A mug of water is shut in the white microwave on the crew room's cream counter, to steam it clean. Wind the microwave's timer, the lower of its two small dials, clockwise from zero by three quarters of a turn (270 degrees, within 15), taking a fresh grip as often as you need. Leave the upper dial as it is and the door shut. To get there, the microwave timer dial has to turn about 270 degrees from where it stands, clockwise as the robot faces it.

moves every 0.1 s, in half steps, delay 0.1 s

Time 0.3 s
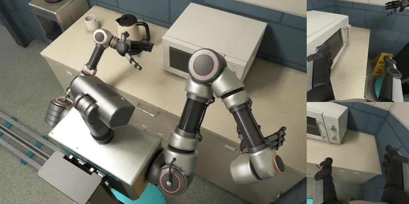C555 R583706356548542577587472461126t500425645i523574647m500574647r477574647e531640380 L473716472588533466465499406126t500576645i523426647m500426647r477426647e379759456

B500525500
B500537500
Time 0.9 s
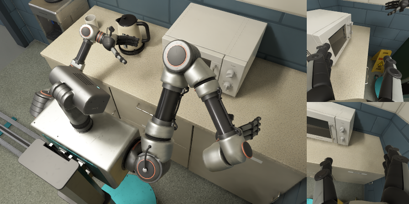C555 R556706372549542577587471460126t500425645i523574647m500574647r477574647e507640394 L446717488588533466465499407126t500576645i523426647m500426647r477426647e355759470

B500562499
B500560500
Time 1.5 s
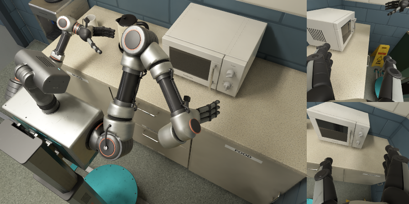C555 R526706390549542576587471460126t500425645i523574647m500574647r477574647e477640412 L417717506588532466464499407126t500576645i523426647m500426647r477426647e325759489

B500514500
hold
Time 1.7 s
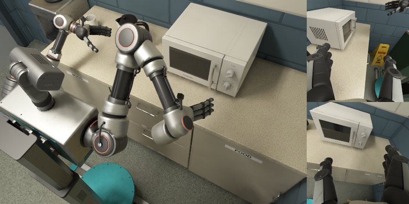C555 R524706391549542576587471460126t500425645i523574647m500574647r477574647e473640414 L415717507588532466464499407126t500576645i523426647m500426647r477426647e322759491

hold
R524514501496494496500t500502500i500498500m500498500r500498500e511496491 B500500500
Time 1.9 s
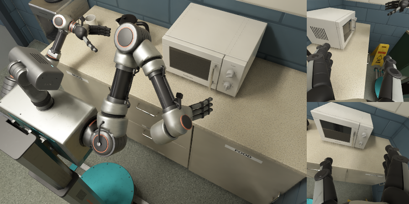C555 R526706390549542577587471461126t500425645i523574647m500574647r477574647e474640414 L416717506588533466464499407126t500576645i523426647m500426647r477426647e322759491

R541526508488488489500t500507500i500492500m500492500r500492500e523492481
R553534514485484484500t500512500i500488500m500488500r500488500e531482469
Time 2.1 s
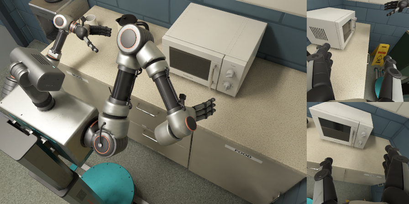C555 R530709391547543577588466466126t500427645i523571647m500571647r477571647e476639412 L416716506588533466464499407126t500576645i523426647m500426647r477426647e322759491

R566540518482482481500t500511500i500489500m500489500r500489500e540484460
R574546517482480478500t500509499i500490499m500490499r500490499e547508479
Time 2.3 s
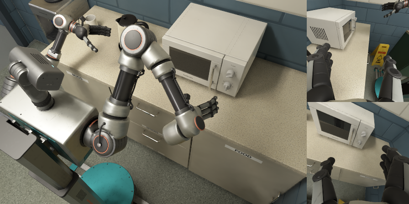C555 R536713394544545578587458474110t500435646i523562647m500562647r477562647e481638408 L416717507588532466464499407126t500576645i523426647m500426647r477426647e322759491

R573548519484480477500t500507499i500489499m500489499r500489499e554536501
R569550526484482477500t500506500i500489500m500489500r500489500e551550515
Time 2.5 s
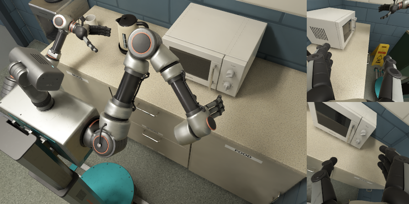C555 R547720397542546579584447487097t500440645i523555646m500555646r477555646e487641407 L416716506588533466464499407126t500576645i523426647m500426647r477426647e322760491

R565550533485482475500t500506500i500488500m500488500r500488500e547554517
R559552536488482472500t500507500i500488500m500488500r500488500e542556517
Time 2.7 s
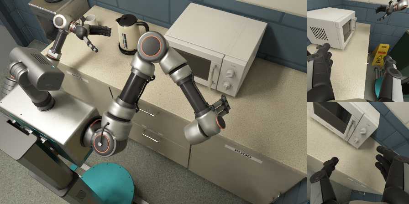C555 R553726401540546579579438496088t500442645i523548647m500548647r477548647e492647409 L416717507588533466464499407126t500576645i523426647m500426647r477426647e322759491

R555554538489482471500t500508500i500495500m500495500r500495500
R551556545490484469500t500509500i500495500m500495500r500495500
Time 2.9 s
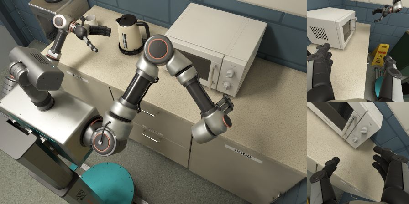C555 R559732406540544581571430503080t500446645i523544646m500544646r477544646e497654411 L416716506588533466464499407126t500576645i523426647m500426647r477426647e322759491

R546556551495488468500t500510500
R539556558496490466500t500504500i500499500m500499500r500499500
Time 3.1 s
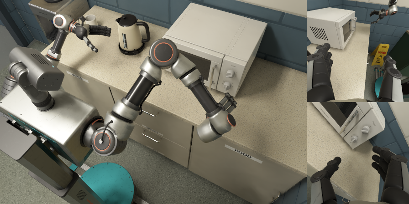C555 R564738412541540582562422508073t500451645i523542647m500542647r477542647e499661414 L416717507588533466464499407126t500576645i523426647m500426647r477426647e322759491

R533554561496490466500t500511500i500493500m500493500r500493500e509558525
R528554564497492465500t500500499i500499500m500499500r500499500e504554525
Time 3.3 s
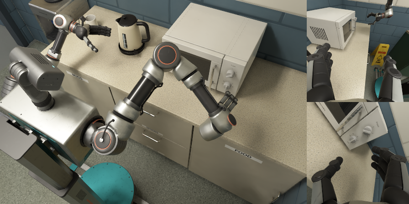C555 R568744419543535583550414511068t500455645i523540647m500540647r477540647e500667417 L416717507588533466464499407126t500576645i523426647m500426647r477426647e322759491

R523556566497494465500t500504499e498564531
R519556567499496466500e487572540
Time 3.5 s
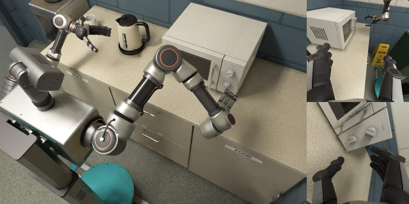C555 R570750426545530584538408512067t500455645i523540647m500540647r477540647e500674420 L416716506588533466464499407126t500576645i523426647m500426647r477426647e322759491

R517554570500498465500t500502500
R514548565500498467500
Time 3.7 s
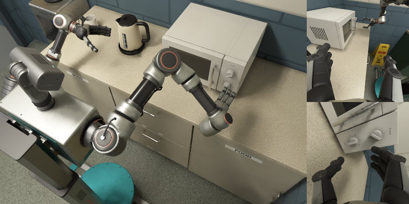C555 R572755434548524585526404512067t500456645i523541647m500541647r477541647e499682424 L416717507588533466464499407126t500576645i523426647m500426647r477426647e322759491

R510540553499500472500
R506530541498500479500
